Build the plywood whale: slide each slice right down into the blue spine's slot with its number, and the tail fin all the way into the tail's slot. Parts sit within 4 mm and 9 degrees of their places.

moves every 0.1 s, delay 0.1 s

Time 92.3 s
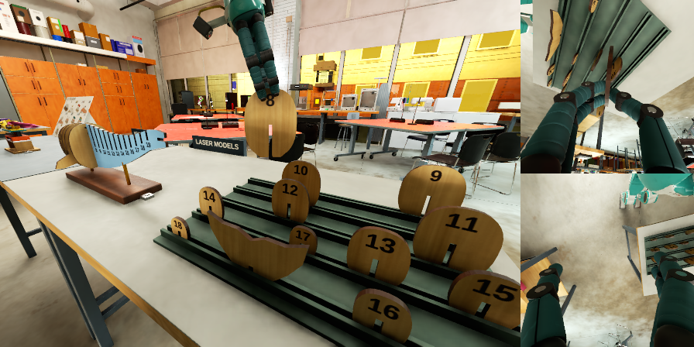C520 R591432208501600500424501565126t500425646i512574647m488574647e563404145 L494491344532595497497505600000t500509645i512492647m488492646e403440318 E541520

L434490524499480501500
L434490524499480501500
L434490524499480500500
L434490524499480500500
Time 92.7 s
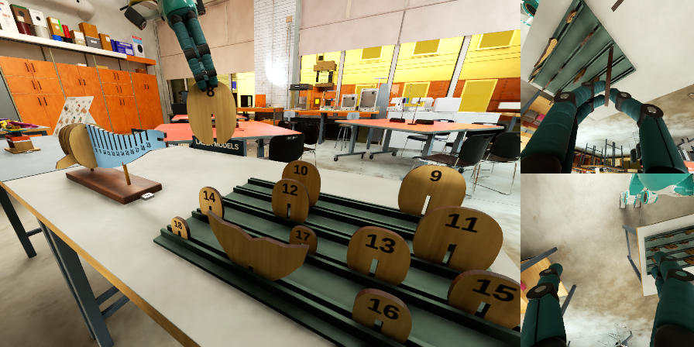C520 R591432208501600500424501565126t500425646i512574647m488574647e563404145 L470488353532595504471506596000t500509645i512492647m488492646e390443309 E541520

L434490524500480501500e478511479
L435490524500481501500
L435490524499481500500
L433490525499482501500
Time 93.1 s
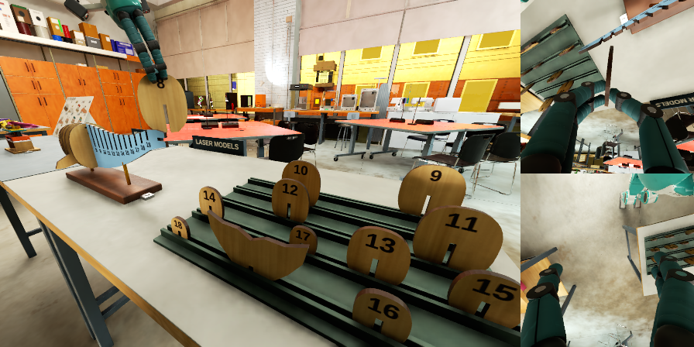C520 R591432208501600500424501565126t500425646i512574647m488574647e563404145 L437483365529595513442507581000t500509645i512492647m488492646e378448298 E541520

L434490525500484501500
L435489524500484501500e499502499
L434490524500485501500
L436491524500487500500
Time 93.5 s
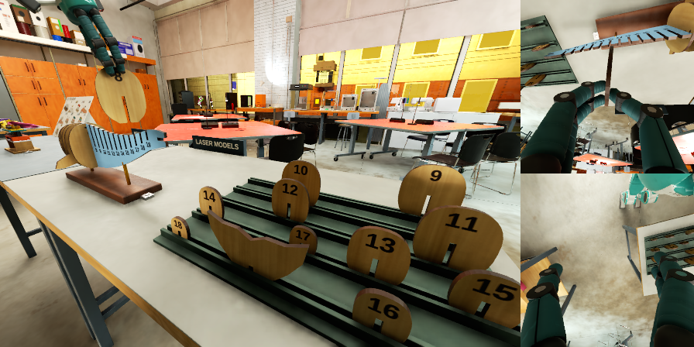C520 R591432208501600500424501565126t500425646i512574647m488574647e563404145 L409478375526595518424508564000t500509645i512492647m488492646e378448297 E541520

L444493522500490500500
L455496518500493501500
L470499513500496501500
L482502508500498501500
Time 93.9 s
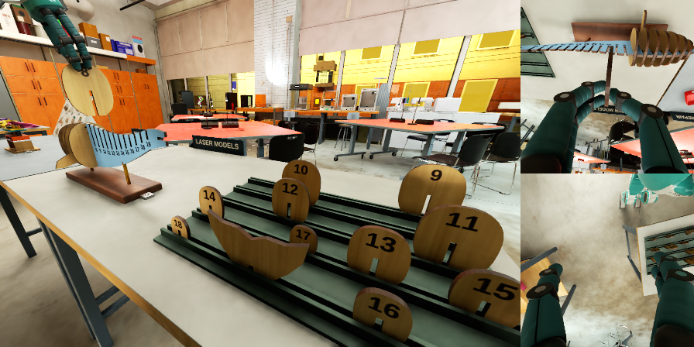C520 R591432208501600500424501565126t500425646i512574647m488574647e563404145 L386476383524595521416509553000t500509645i512492647m488492646e383445302 E541520

L492504504
L498505502
L501504501
L501503500i500521489m500520489
